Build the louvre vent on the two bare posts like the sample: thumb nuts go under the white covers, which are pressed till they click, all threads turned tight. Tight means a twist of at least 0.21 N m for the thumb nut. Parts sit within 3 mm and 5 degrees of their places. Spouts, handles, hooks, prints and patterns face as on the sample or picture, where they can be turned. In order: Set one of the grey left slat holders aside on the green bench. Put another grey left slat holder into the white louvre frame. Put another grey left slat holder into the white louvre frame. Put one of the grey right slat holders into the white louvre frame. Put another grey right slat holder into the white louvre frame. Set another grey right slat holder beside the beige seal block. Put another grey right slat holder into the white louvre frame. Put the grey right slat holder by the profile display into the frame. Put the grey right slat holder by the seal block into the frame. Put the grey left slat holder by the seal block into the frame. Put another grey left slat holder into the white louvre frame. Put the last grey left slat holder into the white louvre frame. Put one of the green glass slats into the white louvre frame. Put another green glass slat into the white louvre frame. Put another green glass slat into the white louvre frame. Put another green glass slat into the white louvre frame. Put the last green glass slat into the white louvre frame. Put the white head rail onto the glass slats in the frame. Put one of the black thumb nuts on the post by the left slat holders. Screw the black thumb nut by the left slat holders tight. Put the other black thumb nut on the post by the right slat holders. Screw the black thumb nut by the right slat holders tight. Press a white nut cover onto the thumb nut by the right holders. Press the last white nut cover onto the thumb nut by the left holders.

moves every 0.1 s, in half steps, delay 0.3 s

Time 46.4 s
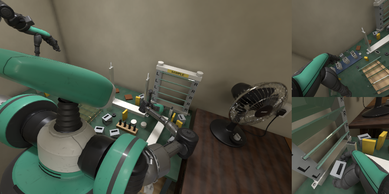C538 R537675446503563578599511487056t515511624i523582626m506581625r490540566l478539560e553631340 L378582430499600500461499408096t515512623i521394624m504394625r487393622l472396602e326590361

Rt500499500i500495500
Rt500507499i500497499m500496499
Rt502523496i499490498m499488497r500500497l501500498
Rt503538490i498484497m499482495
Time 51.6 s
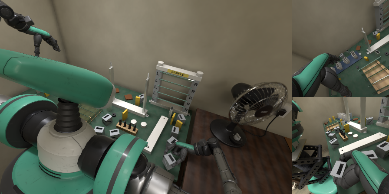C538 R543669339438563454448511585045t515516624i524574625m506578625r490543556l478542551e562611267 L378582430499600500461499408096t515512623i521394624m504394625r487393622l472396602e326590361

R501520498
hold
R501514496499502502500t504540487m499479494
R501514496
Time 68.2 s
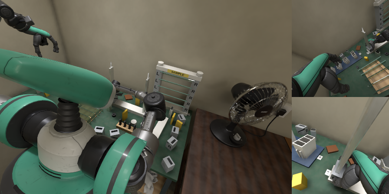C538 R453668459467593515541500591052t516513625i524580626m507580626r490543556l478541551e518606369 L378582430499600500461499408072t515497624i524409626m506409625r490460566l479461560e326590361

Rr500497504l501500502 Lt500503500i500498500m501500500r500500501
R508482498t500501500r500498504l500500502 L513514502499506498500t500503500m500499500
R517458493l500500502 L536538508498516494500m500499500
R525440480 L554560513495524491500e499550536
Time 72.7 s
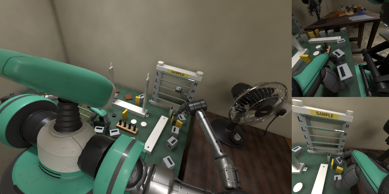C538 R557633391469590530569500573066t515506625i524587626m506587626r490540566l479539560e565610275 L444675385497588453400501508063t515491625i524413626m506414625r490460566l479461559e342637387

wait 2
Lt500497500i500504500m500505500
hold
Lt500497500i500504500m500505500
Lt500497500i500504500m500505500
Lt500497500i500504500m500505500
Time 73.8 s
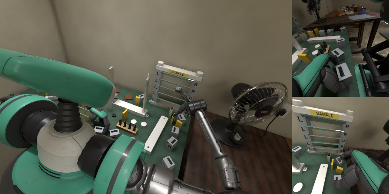C538 R557633391469590530569500573066t515506625i524587626m506587626r490540566l479539560e565610275 L444676384497588453400500508055t515490625i524419626m506420625r490460566l479461560e342637387

Lt500500499i500501500
Lt501484498i499507499m500507498r500500498l500499499
Lt502468494i499513497m500514496r500500497l501500497
Lt503459489i498519495m499519494
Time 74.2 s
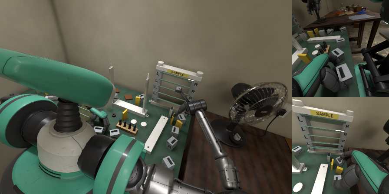C538 R557633391469590530569500573066t515506625i524587626m506587626r490540566l479539560e565610275 L444676384497588453400500508050t515489625i524424626m506424626r490460566l479461560e342637387

Li498519495m499519493r500500497l501500497
L500482500t504459488i498521495m499521493r500500497
L500452500r500500497l500500498
L498426501r500500497l500500498
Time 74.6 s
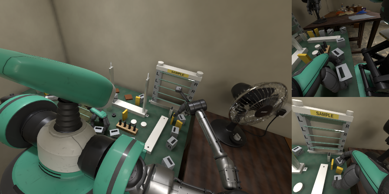C538 R557633391469590530569500573066t515506625i524587626m506587626r490540566l479539560e565610275 L444676384497588453400500508046t515486624i524425625m507425625r490460564l479461557e342637387

L499414502500498500500
L497410511500494500500t504459487r500499497l500499498
L497410524500490500500
L494414542498482501500e498470513
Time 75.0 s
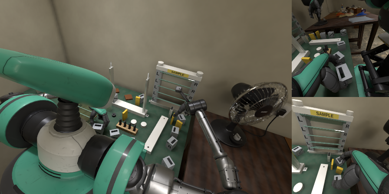C538 R557633391469590530569500573066t515506625i524587626m506587626r490540566l479539560e565610275 L444667385497588454400500508046t515486625i524425625m506426625r490460560l479461555e342635388

L492420561498474501500r499499498l500499499
L489426574500468500500
L489428579499464498500
L489432581499464498500r500498499l500499499
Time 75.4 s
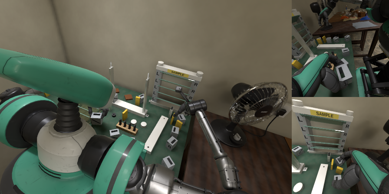C538 R557633391469590530569500573066t515506625i524587626m506587626r490540566l479539560e565610275 L444648390501589454400500499046t515486624i524425626m506425625r491459558l479460553e342630391

L489432581500464500500
L489432581500464500500
L489432581500462500500
L489432581500462500500
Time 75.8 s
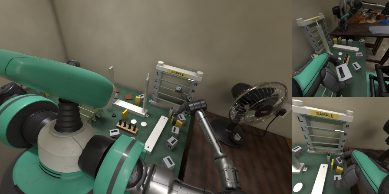C538 R557633391469590530569499573066t515506625i524587626m506587626r490540566l479539560e565610275 L442633407513588455403501474046t515486624i524425626m506425625r490458556l478459551e342625392

L489432581500464500500
L489434581500464500500
L491434580500464500500
L491432580501464502500
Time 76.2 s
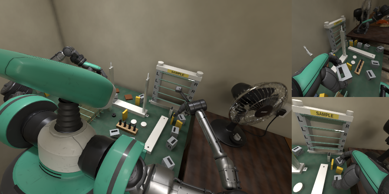C538 R557633391469590530569500573066t515506625i524587626m506587626r490540566l479539560e565610275 L440618425525588460414501449046t515486624i524425626m506425625r490457556l478458551e345622397

L491432580501462502500
L491432580502462499500
L491434578502464499500e536458520
L491440572502466499500
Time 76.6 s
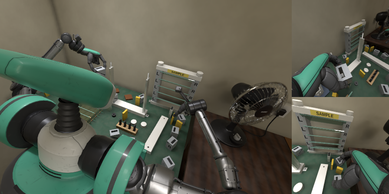C538 R557633391469590530569500573066t515506625i524587626m506587626r490540566l479539560e565610275 L438604442534588467431500428045t515486624i524425626m506425625r490457556l478458551e353618403

L494448561502472499500
L496466541501480502500
L500484519
hold
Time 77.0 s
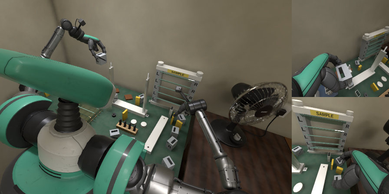C538 R557633391469590530569499573066t515506625i524587626m506587626r490540566l479539560e565610275 L436590459542588477452500412045t515486624i524425626m506425625r490457556l478458551e361609408

hold
L498500499502500499500
Lt505459487i498522494
hold
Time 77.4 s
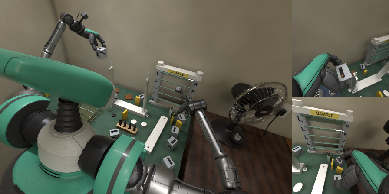C538 R557633391469590530569500573066t515506625i524587626m506587626r490540566l479539560e565610275 L436585465543588481460500408045t515486624i524425626m506425625r490457556l478458551e365605410

L517500495
L546500486
L567502479500502500500
L575504477498502501500
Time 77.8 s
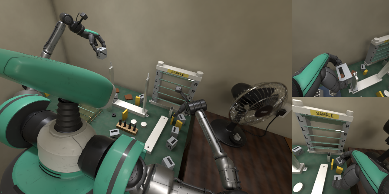C538 R557633391469590530569500573066t515506625i524587626m506587626r490540566l479539560e565610275 L436586465543588482460500408045t516486624i524425626m506426625r490457556l478458551e365605410

L557512480
L530526489
L507540496
L500548500
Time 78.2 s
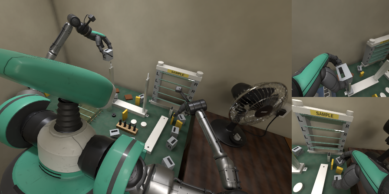C538 R557633391469590530569500573066t515506625i524587626m506587626r490540566l479539560e565610275 L448586462543588481459500409045t516486624i524425626m506426625r490457556l478458551e371605412

L498546501e474522491
L500536500
L500526500
L499520498
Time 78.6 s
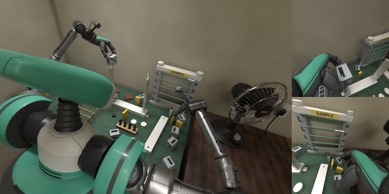C538 R557633391469590530569500573066t515506625i524587626m506587626r490540566l479539560e565610275 L452594460543588481459500409045t516486624i524425626m506426625r490457556l478458551e370610412

L500514500
L500508500
hold
hold
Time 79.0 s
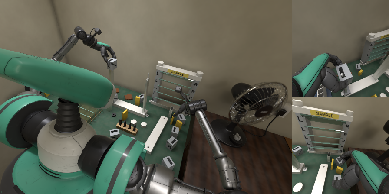C538 R557633391469590530569500573066t515506625i524587626m506587626r490540566l479539560e565610275 L452601460543588481459500409045t516486624i524425626m506426625r490457556l478458551e366613411

hold
hold
hold
L502498499
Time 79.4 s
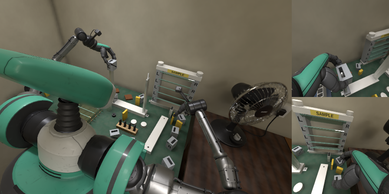C538 R557633391469590530569500573066t515506625i524587626m506587626r490540566l479539560e565610275 L452602460543588480459500409045t516486624i524425626m506426625r490457556l478458551e366613410

hold
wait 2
L500534500
L500570500
L501596502
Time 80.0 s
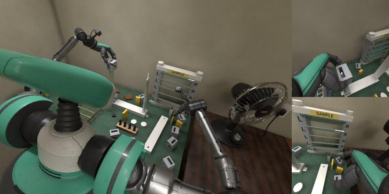C538 R557633391469590530569500573066t515506625i524587626m506587626r490540566l479539560e565610275 L452602460543588480459500409045t516486624i524425626m506426625r490457556l478458551e366613411

L502602501
L502608501
L502608501e467532475
L501608502e471528475
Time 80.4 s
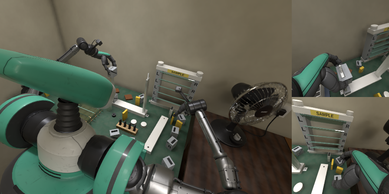C538 R557633391469590530569500573066t515506625i524587626m506587626r490540566l479539560e565610275 L452617460543588481459500409046t515487624i524426625m506426625r490457556l478458551e362619408

L501606502e476528478
L502596501e484524482
L502580501
L502552501
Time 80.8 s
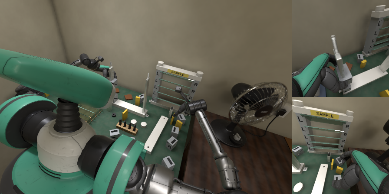C538 R557633391469590530569499573066t515506625i524587626m506587626r490540566l479539560e565610275 L452640460543588480459500409046t515487624i524426625m506426625r490457556l478458551e355626403

L501530502
L501512502
hold
hold
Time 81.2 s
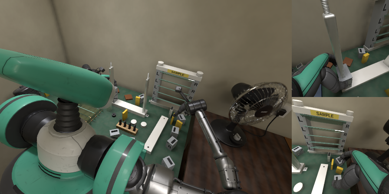C538 R557633391469590530569500573066t515506625i524587626m506587626r490540566l479539560e565610275 L452654460543588480459500409046t515487624i524427625m506427625r490457556l478458551e352631400

L502504501
L501500502500500500500
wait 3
L500500500
hold
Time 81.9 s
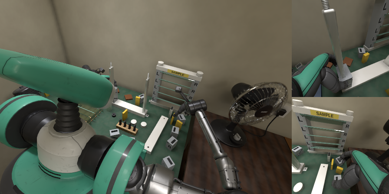C538 R557633391469590530569499573066t515506625i524587626m506587626r490540566l479539560e565610275 L452655460543588481459500409046t515487624i524426625m506427625r490457556l478458551e352631399

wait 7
Rt500498500i500502500m500502500 Lt502475496i498511498m500511497
Lt500498500i500501500m500501500
Lt500501500i500499500m500499500
Lt500501500i500499500m500499500
Lt500501500i500498500m500498500
Lt500501500i500497500m500498500
Lt500504500i500492500m500492500r500501502l500501501
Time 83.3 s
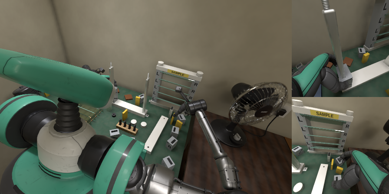C538 R557633391469590530569500573069t515505625i524589626m507588626r490540566l479539560e565610275 L452655460543588481459500409049t515490625i524425626m507426625r490457556l478458551e352631399

Lt500506500i500490500m500489500r500502506l501502505
Lt500503500r500501504l500501504
Lr500503504l500501503
R501508489502500501500 L494488502t500499500r500502504l501502503
R506526471506500506500 L481464508t500499500
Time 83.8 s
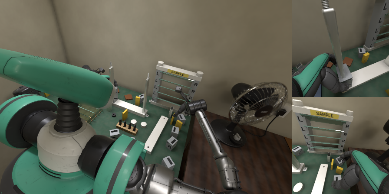C538 R557633391469590530569500573069t515505625i524589626m507589626r490540566l479539560e565610275 L452655460543588481459500409061t515494625i524417626m507418625r490458558l478459552e352631399

R510544451509502510500 L468442510l501501503
R512554436512504513500 L454432506t500499500r500500502
R514562431512504513500 L443440497
R514564431512502513500e437536417 L439460485r500499501l500499501
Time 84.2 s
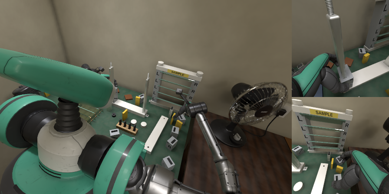C538 R557636389467589532569499573069t515505625i524589626m507589626r490540566l479539560e564612271 L450652461543588480459500409066t515494625i524414626m507413625r490461564l479462557e352630399

R514564431512502513500e433538424 L451480484r500499501
R514562431514504512500e429530432 L474492491
R514558437512504513500e435524445
R511546448509502510500
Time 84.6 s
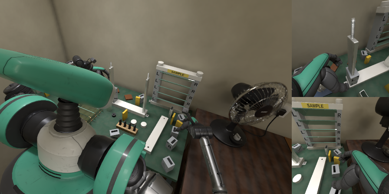C538 R560648375460582540571499571069t515505625i524589626m507589626r490540566l479539560e552619253 L439640460543588481459500409065t515494624i524414626m507413625r490460565l479462559e345624396

R508532464506502506500
R504514484
hold
hold
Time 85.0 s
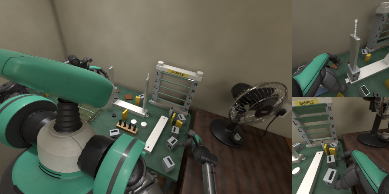C538 R563660362454574549572499569069t515505625i524589626m507589626r490540566l479539560e539625241 L435639459543588481459500409065t515494624i524414626m507413625r490460566l479461559e343623394

R500500500
hold
R492508507t500499500
R477526522498500501500t500506500i499497500m500496499r500500499l500500499
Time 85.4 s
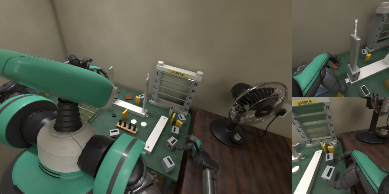C538 R563662360454573550573499569069t515505625i524589626m507589626r490540566l479539560e537625240 L435639459543588481459500409065t515494624i524414626m507413625r490460566l479461559e343623394

R468542531t500500499i500499500m500499500r500500501l501500500
R468544531499500502500t500505500i500498500m500497500r499500500
R465556528t500499500i500501500m500501500r500500501l500500501
R473558529e524508524 Le500504500
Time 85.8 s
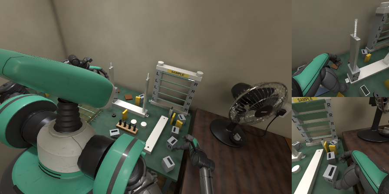C538 R561665363454574550573499569065t515507625i524587626m506587625r490540565l479539559e539624241 L435639459543588481459500409065t515494624i524414626m507413625r490460566l479461559e343623394

R485546519l499501502
R496530507l499501501
hold
hold
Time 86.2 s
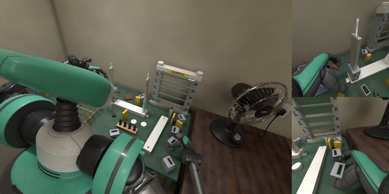C538 R554673370456576548573498569065t515507625i524588626m506587625r490540566l479539559e544623246 L435639459543588481459500409065t515494624i524414626m507413625r490460566l479461559e343623394

hold
R502502501t500504500i500496500m500495500
R499500504e508490506
R499498504i500496500m500495500e508490506
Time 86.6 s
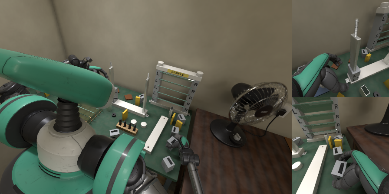C538 R553675370455575549573500568066t515507625i524588626m506587625r490540566l478540560e545624247 L435639459543588481459500409065t515494624i524414626m507413625r490460566l479461559e343623394

R499498503t500504500i500496500m500495500e505492503
Ri500496500m500495500
Rt500504500i500495500m500495500
Rt500504500i500495500m500495500 L499500498
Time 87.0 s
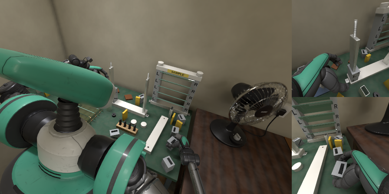C538 R553675371453574549573501568058t515510625i524584626m506582625r490540566l478540560e546623247 L436639459543588481459500409065t515494624i524414626m507413625r490460566l479461559e343623394

R500496500t500499500i500495500m500501500
R497470503i500494500m500501500
R492442507t500506499i500497499m500496499r500500499
R488424508t502524496i499491498m500488497r500500497l501500498
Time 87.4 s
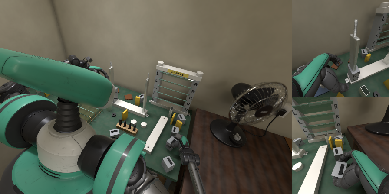C538 R553675371453573549573501569050t515513625i524578626m506578625r490540566l478540560e547623247 L435639459543588481459500409065t515494624i524414626m507413625r490460566l479461559e343623394

R486416510t503537491i498484496m499482495
R485412519500498500500t503539489i498481496m499481494r500500497l501500497
R484414528500494500500t503539488i498478495m499479493r500500497
R479416540500492500500r500500497l500500498e538496543
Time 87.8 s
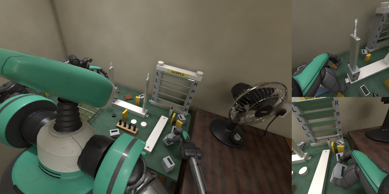C538 R551662372453573549573501569046t515515624i524575625m507577625r490540565l479540559e546622247 L435639459543588481459500409065t515494624i524414626m507413625r490460566l479461559e343623394

R477418549500490500500m499478493r500500497l500500498
R476418558502488499500r500500497l500500498
R473422563502486499500
R472424565500486500500m500479493r500501497l500501498
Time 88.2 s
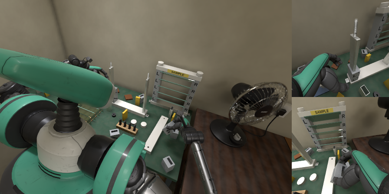C538 R547644379451574547570501572044t515517624i523575625m506576625r490540561l479540556e551621252 L435639459543588481459500409065t515494624i524414626m507413625r490460566l479461559e343623394

R472424565501486502500
R472422565502486501500
R472422565502486499500r499501499l500501498
R474422565500486500500
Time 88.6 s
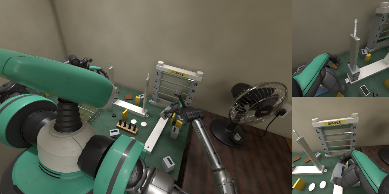C538 R541627392447574542562501578044t515517624i523575625m506576625r491540558l479540554e562614267 L435639459543588481459500409065t515494624i524414626m507413625r490460566l479461559e343623394

R474422565500486500500
R472424565502486499500r500501499e501448584
R472424565502488499500
R474424565502488499500
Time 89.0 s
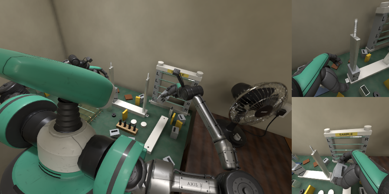C538 R535611406442573535553501585044t515517624i523575625m506576625r490541557l478542552e567604286 L435639459543588481459500409065t515494624i524414626m507413625r490460566l479461559e343623394

R473426563502488501500
R477436553501488502500
R483450541500492500500
R490472522502496499500
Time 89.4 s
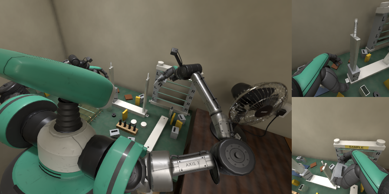C538 R528595419439573530544500590044t515517624i523575625m506576625r490542556l478542551e567593303 L435639459543588481459500409065t515494624i524414626m507413625r490460566l479461559e343623394

hold
hold
hold
hold
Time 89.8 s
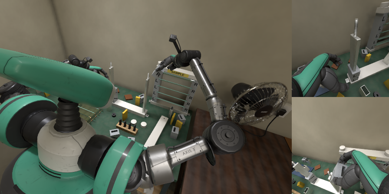C538 R525586427437573526539500592044t515517624i523575625m506576625r490542556l478542551e563588315 L435639459543588481459500409065t515494624i524414626m507413625r490460566l479461559e343623394

R500500500t502538488r500501500
R492498502498502494500
R480494508498506486500e487472512
R465490515495508476500
R453486519493508469500
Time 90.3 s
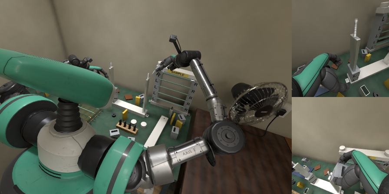C538 R525586427437573527539500592044t515517624i523575625m506576625r490542556l478542551e563588315 L435639459543588481459500409065t515494624i524414626m507413625r490460566l479461559e343623394

R448486522492510467500
R448486522491510465500
R452488521494508466500
R454492520494508468500e447452537
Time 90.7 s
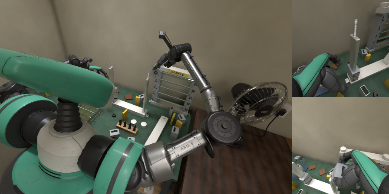C538 R519585429451583527543497590044t514517624i523575625m506576625r490543556l478542551e559580320 L435639459543588481459500409065t515494624i524414626m507413625r490460566l479461559e343623394

R465502515495506476500
R479518506496504487500
R492536502498502494500
R500550500
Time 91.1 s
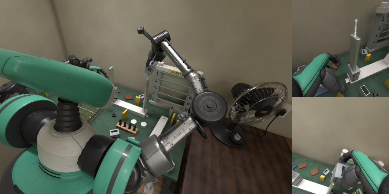C538 R510583434474593524548491587044t514517624i523575625m506576625r490543556l478542551e549570329 L435639459543588481459500409065t515494624i524414626m507413625r490460566l479461559e343623394

R501548498
R499538498
R498526499
R499520498e503502497
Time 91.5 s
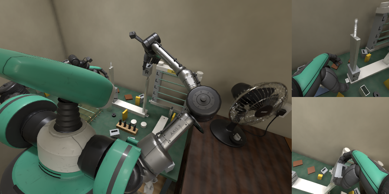C538 R507590435481595523549489587044t514517624i523575625m506576625r490543556l478542551e547570331 L435639459543588481459500409065t515494624i524414626m507413625r490460566l479461559e343623394

R499516498e501500498
R500508500e501500498
hold
hold
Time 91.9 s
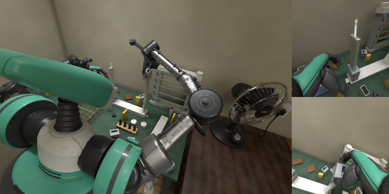C538 R507597435481595523549489587044t514517624i523575626m506576625r490543556l478542551e549572331 L435639459543588481459500409065t515494624i524414626m507413625r490460566l479461559e343623394

hold
R500530500
R500562500
R500586500
